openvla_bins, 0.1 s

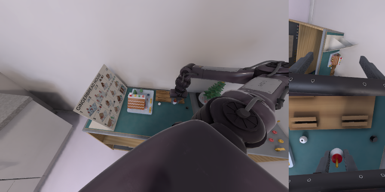R 235 43 744, 0 61 79, 100 5 -4, 30. L -476 354 163, 3 -37 93, -9 -92 -37, 110. Base. Head -38 52. Camera 712, 0 -61 -79

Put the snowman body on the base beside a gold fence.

112 119 133 128 142 145 0 128 128 128 128 128 128 255 128 128 128 128 128
